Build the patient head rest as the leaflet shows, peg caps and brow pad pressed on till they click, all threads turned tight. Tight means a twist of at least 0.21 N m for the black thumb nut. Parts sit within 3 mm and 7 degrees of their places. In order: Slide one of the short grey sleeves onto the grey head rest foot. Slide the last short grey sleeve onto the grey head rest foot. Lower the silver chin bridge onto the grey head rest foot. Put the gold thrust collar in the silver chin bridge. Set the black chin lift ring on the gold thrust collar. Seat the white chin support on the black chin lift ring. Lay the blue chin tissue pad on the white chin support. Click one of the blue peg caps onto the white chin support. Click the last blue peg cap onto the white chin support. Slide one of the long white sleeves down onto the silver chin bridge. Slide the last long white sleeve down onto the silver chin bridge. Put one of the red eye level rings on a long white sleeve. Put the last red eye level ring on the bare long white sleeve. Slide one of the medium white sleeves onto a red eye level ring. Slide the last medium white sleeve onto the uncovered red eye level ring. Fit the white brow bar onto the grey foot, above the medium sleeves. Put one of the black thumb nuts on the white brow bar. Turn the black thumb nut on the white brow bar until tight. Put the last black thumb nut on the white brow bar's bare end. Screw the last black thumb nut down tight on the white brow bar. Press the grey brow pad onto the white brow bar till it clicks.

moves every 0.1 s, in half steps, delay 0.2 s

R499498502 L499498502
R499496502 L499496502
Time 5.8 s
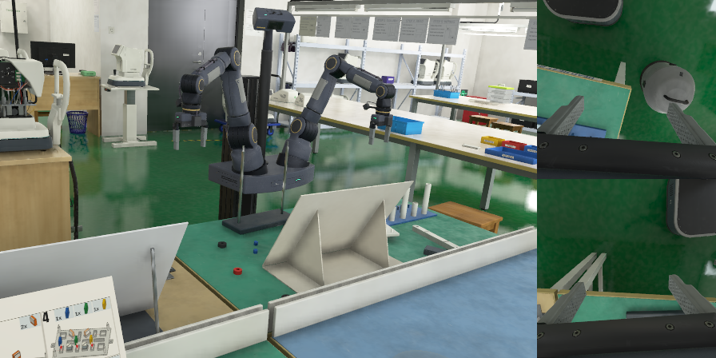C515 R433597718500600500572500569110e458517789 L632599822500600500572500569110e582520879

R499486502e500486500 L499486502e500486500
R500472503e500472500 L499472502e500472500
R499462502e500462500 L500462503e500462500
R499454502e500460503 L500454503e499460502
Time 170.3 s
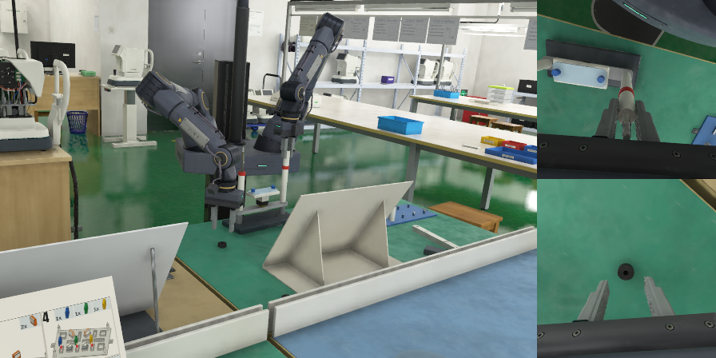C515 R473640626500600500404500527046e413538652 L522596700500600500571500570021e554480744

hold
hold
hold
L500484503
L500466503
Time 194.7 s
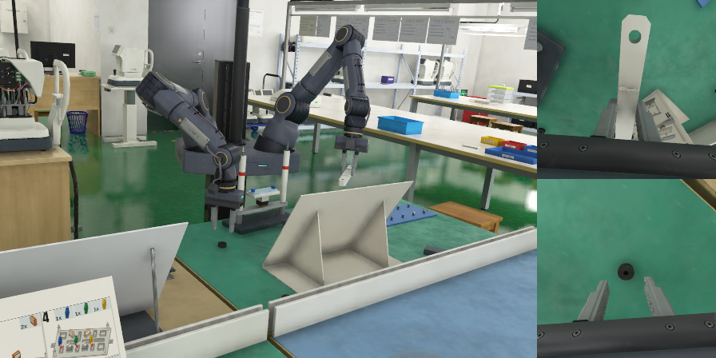C515 R473640626500600500404500527046e413538652 L572601680494598481595500468023e572489748

L399452510499526502500
L400454509502526501500
L401454507502526501500
L400452509499526502500
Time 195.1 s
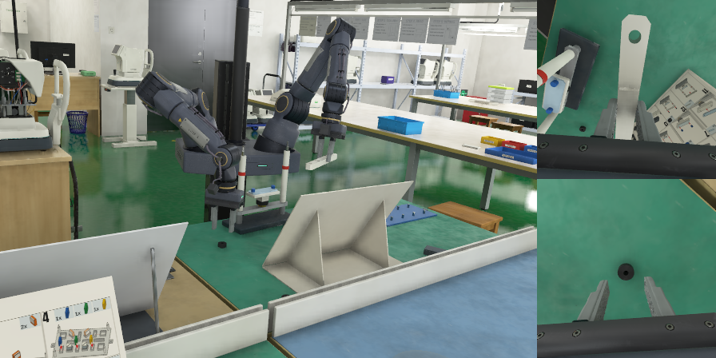C515 R473640626500600500404500527046e413538652 L550591683490598482586499449023e565483753

L402452510499526502500
L407456510499524502500
L422462507500520500500
L438470506502516501500
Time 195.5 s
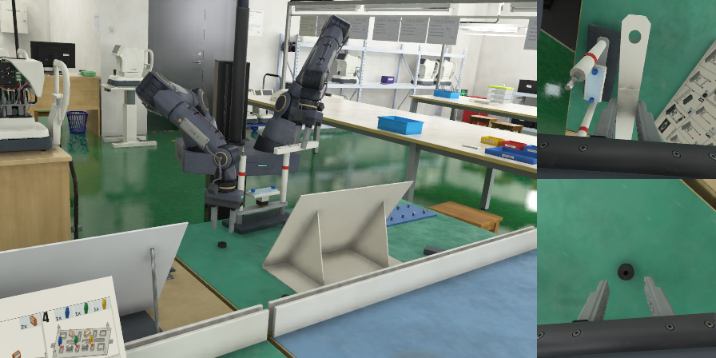C515 R473640626500600500404500527046e413538652 L529581685487598484575500433023e561481755

L457478506500512503500
L473486504499508502500
hold
hold
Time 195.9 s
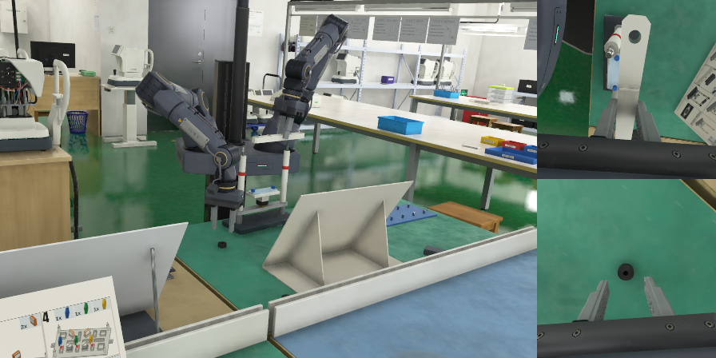C515 R473640626500600500404500527046e413538652 L515575686484598487566500425023e559481754

hold
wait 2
L500500503
hold
hold
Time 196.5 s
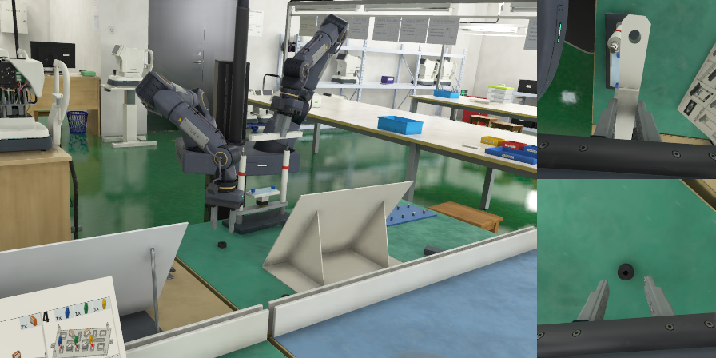C515 R473640626500600500404500527046e413538652 L514574686484598486565500424023e559481754

hold
L486502504e507504485
L472504506
L463508504
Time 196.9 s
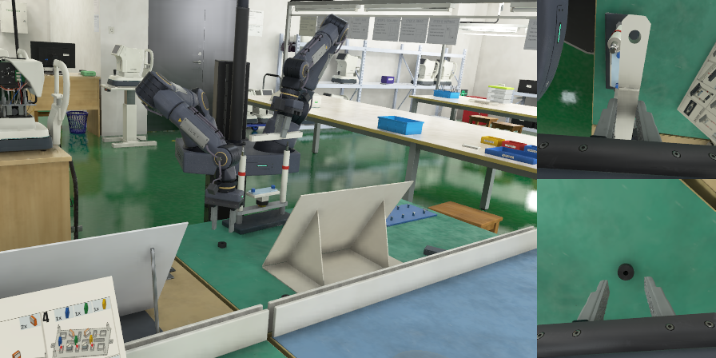C515 R473640626500600500404500527046e413538652 L513574686484598486565500424023e559481754

L461512504
L473520504
L492526504
L500528503
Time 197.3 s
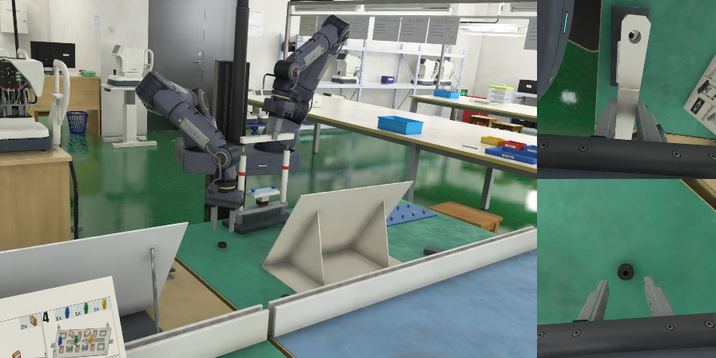C515 R473640626500600500404500527046e413538652 L506577686484598486564500424023e560482748

L500526503
L500520503
L499512502
L500506503
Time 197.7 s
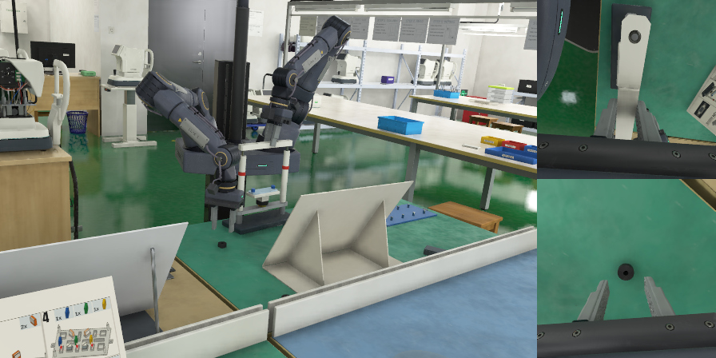C515 R473640626500600500404500527046e413538652 L505583687484598486564500424023e560483743

hold
hold
hold
hold
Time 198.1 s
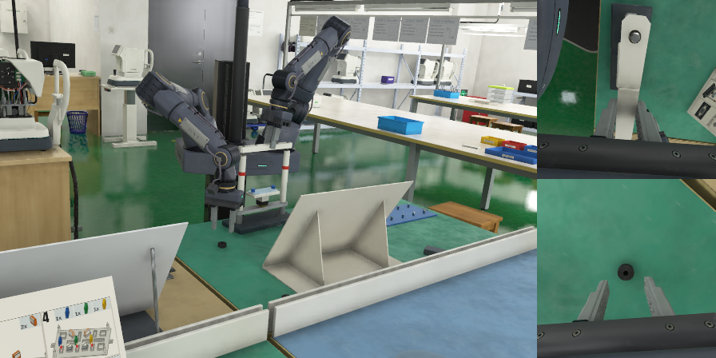C515 R473640626500600500404500527046e413538652 L505584686484598486565500424023e560483741

hold
R502508501 L500506503
R502522501 L499512502
R502538501 L500514503
R499546502 L500510503500500500513
R500544503 L499506502
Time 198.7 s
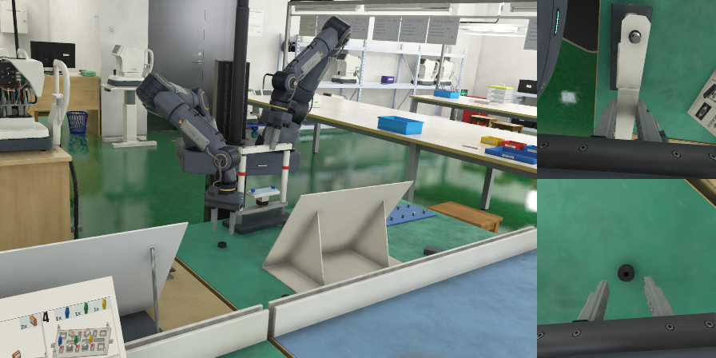C515 R473642626500600500404500527046e414540652 L505586686484598486565500424023e560483740

R500534503
R502520501
R502512501
hold
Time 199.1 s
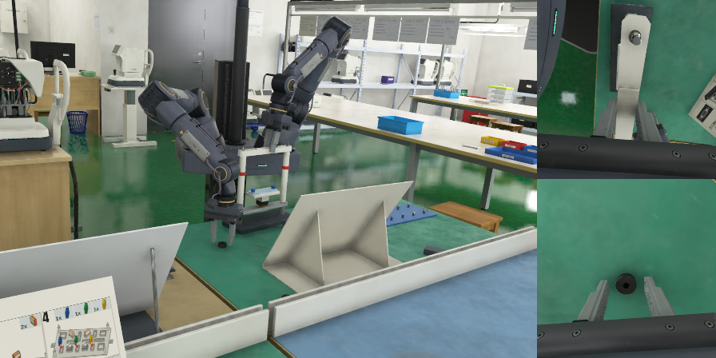C515 R473652626500600500404500527046e416546650 L505588686484598487565500424024e560484739

R499500502
R499498502500500500460
R499498502500500500460
R499498502500500500460
hold
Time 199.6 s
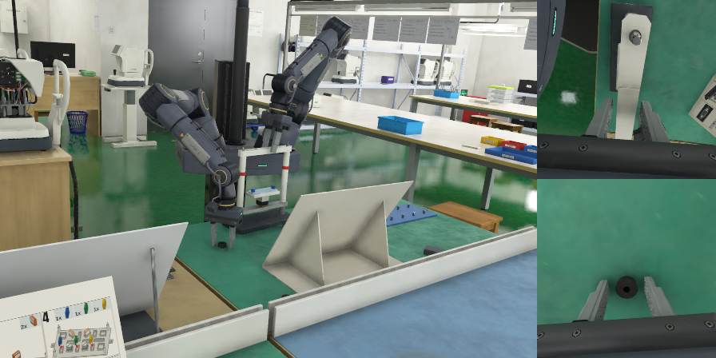C515 R473654626500600500404500527046e416547650 L505588686484598486565500424036e560484739

R500498503500500500460
R500498503500500500472
hold
hold
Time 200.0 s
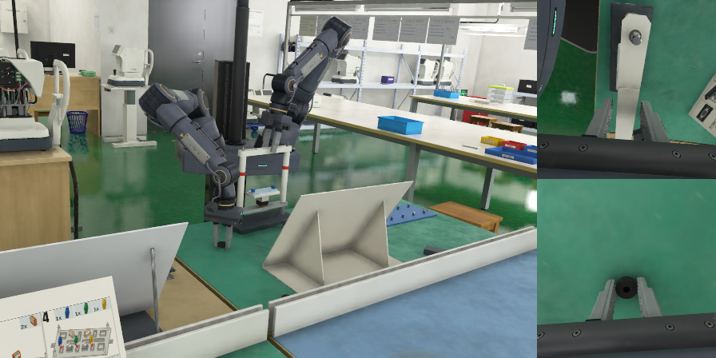C515 R473654626500600500404500527027e416547650 L505588686484598486565500424036e560484739

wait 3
R500482500 L500482503
R502460501 L503466500
R508434509500496500500e491464508 L509456489
R517416517500490500500 L519454474
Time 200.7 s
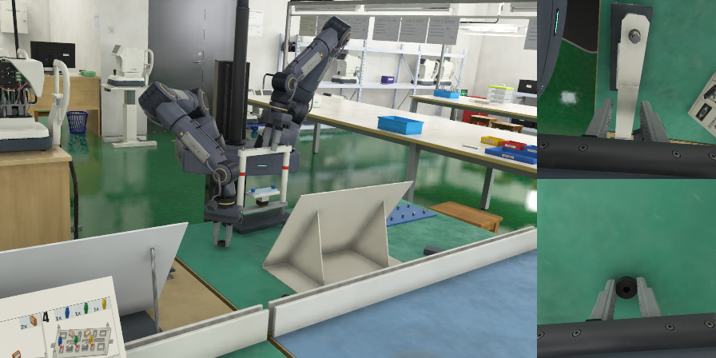C515 R473651625500600500404500527027e416546650 L505585686484598486565500424036e560483740

R533408529500482500500 L536462449
R547412541500476500500 L551476428
R550418546502474501500 L558488419
R551412552502470501500e518458512 L563492412
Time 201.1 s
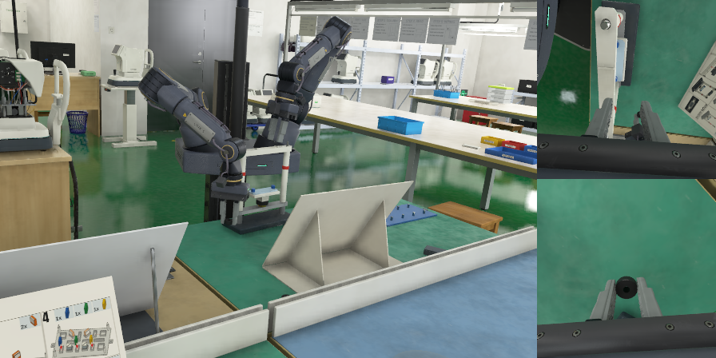C515 R479633630500600499401500517027e415535653 L511577678484598486565500424036e561483743

R545414555500470500500 L561494416
R541412557501468498500 L559494414
R536412557501468498500 L553494425
R532410559500468500500 L543494437
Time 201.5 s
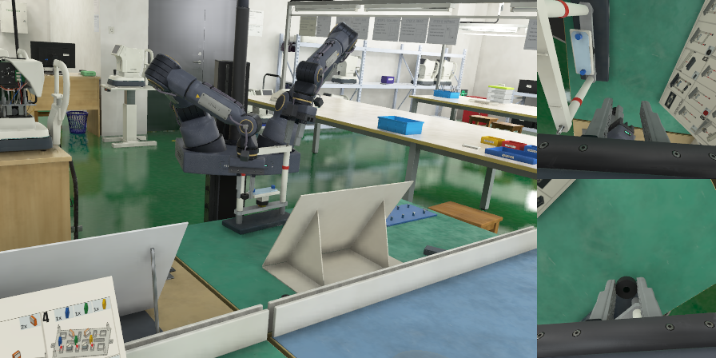C515 R489615641500600499400500495027e419525656 L524575659484598487564501424036e565488734

R526408563502466501500e509462520 L531496456
R521410563502464501500e505468519 L517498475
R517412565500464500500e502466523 L506498489
R514416568500466500500e502466523
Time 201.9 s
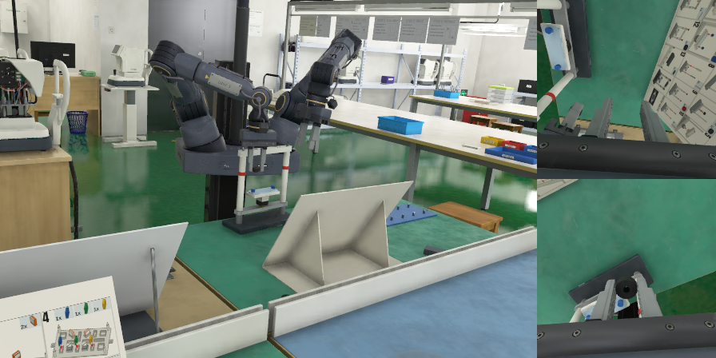C515 R496595654500600500405500469027e421515661 L533574646484598487564500424036e568494725

R518422576500464500500
R525434580502462501500
R537450584502462501500
R546464589500464500500
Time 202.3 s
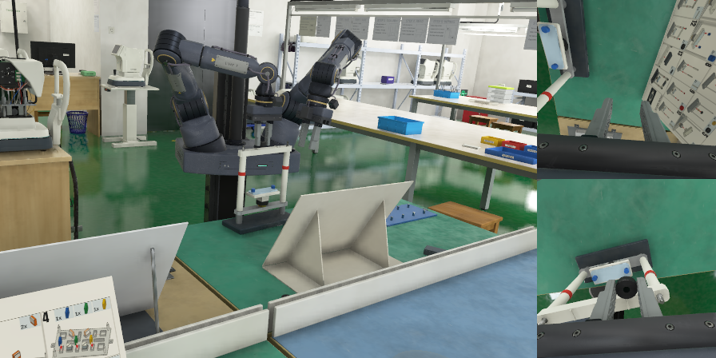C515 R500577669500600499417500445027e422507666 L534574645484598486565500424036e568494724

R552482591500466500500
R554498585501470498500
R550508572501476498500
R540510553501484498500
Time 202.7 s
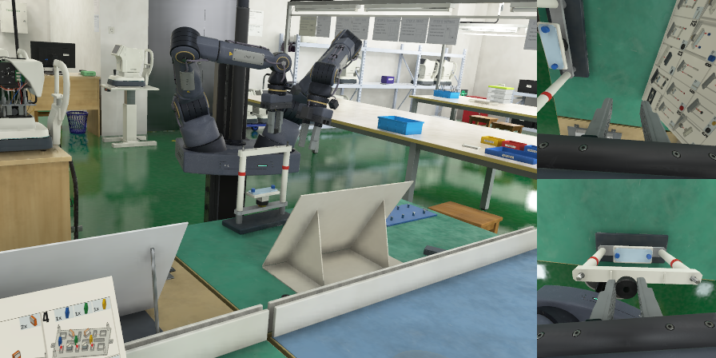C515 R511571688500600499435499424027e433504668 L534574645484598486565500424036e568494724

R527508537500490500500
R517506524500494500500
R507502511
hold
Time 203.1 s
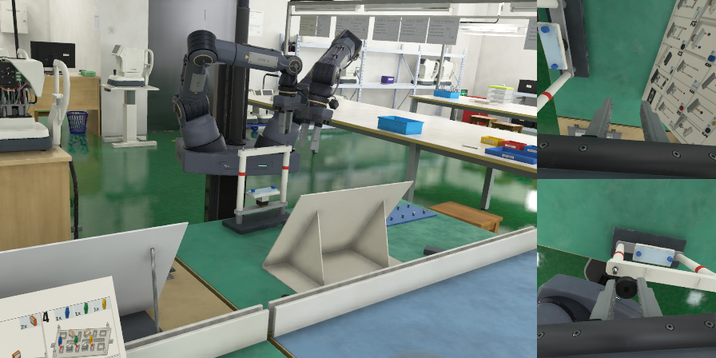C515 R519573698500600500444499417027e446505669 L534574645484598486565500424036e568494724

hold
hold
R497500503
hold
L496498502
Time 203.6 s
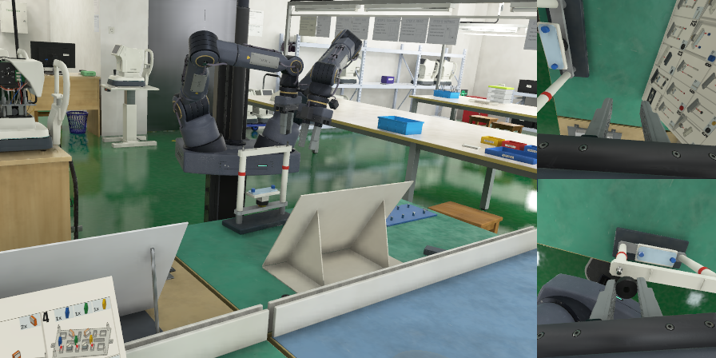C515 R519573699500600500444500417027e448505669 L534574645484598486565500424036e568494724

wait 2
R499498502 L499498502
hold
R502502504500498500500
R508510506
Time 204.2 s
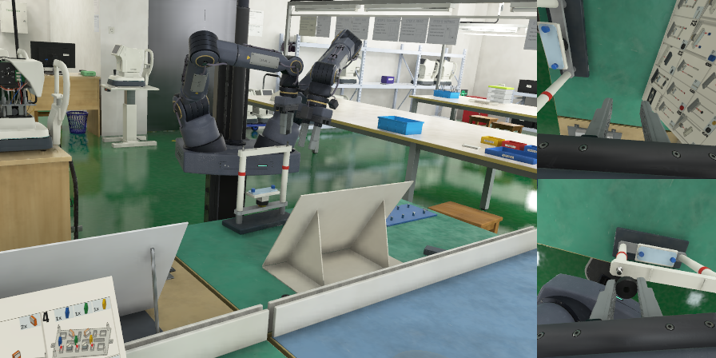C515 R519573699500600500444500417027e448505669 L533574645484598486565500424036e568494724

R512516507e518514494
R511520506e516516493
R506520505
R502518504
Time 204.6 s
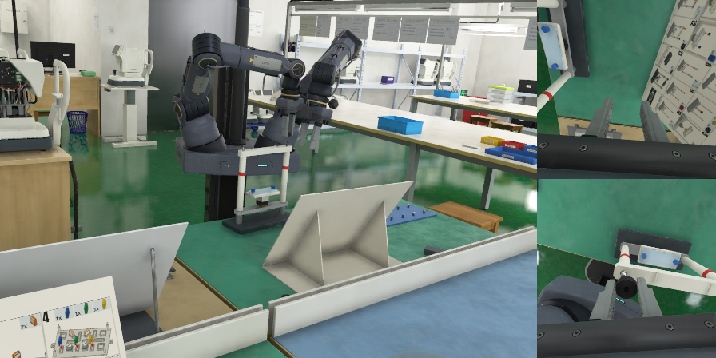C515 R521576700500600500445500417027e450507669 L533574645484598486565500424036e568494724

R499516504
R499512502
R497508500
hold
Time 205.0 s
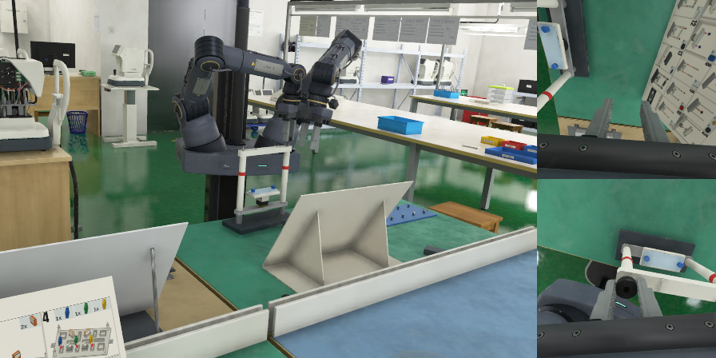C515 R522580701500600500445500416027e452509668 L533574645484598486565500424036e568494724

hold
hold
R499502502
R499506502
R499508502
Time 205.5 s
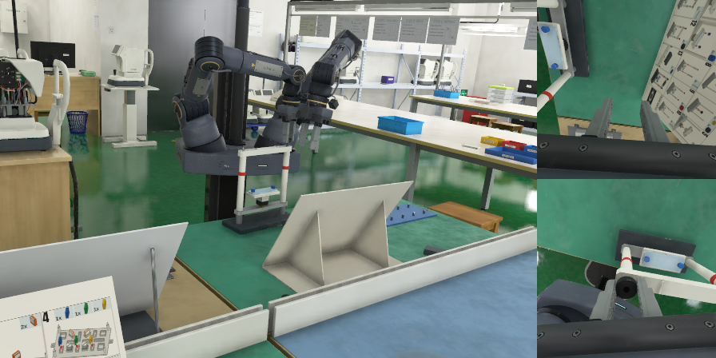C515 R522581700500600500445500417027e452509668 L533574645484598486565500424036e568494724

R499508502500508500500
R499504502500544500500
R499502502500584500500
R499502502500602500500e495472522
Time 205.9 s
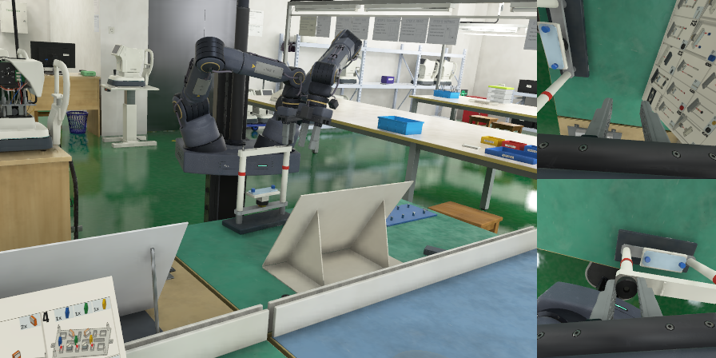C515 R522583700500600500440500420027e453509667 L533574645484598486565500424036e568494724

R499502502500606500500
R499502502500606500500
R499502502500602500500
R499500502500606500500e500474526
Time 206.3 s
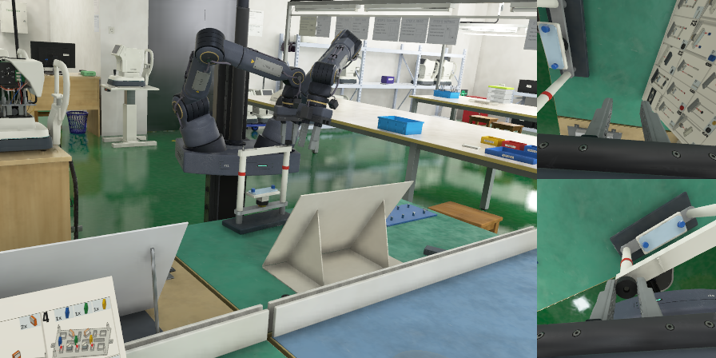C515 R522583700500600500401500483027e452503672 L533574645484598486565500424036e568495724

R499500502500606500500
R499500502500606500500
R499500502500604500500
R499500502500604500500
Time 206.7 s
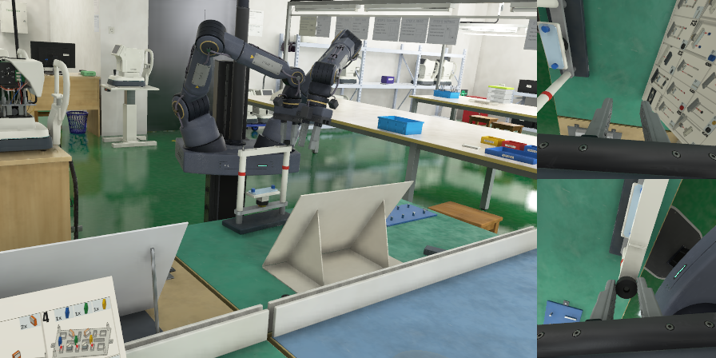C515 R522583700500600500419500558027e452497679 L533574645484598486565500424036e568494724

R499500502500606500500e503480528
R500500500500606500500
R500500500500604500500
R500500500500606500500
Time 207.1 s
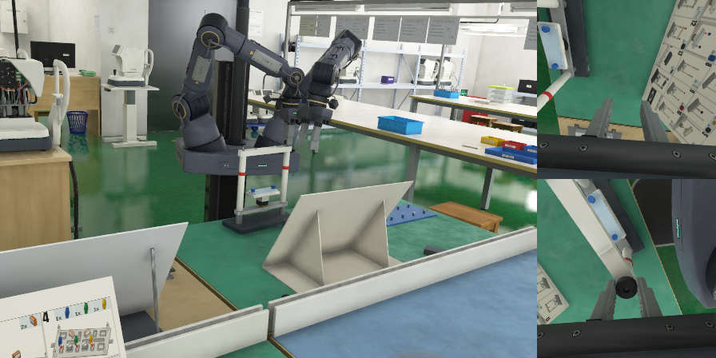C515 R522583701500600500484500599027e452491686 L533574645484598486565500424036e568494724

R500500500500604500500
R500500500500606500500
R500500500500602500500
R500500500498602499500e505490525
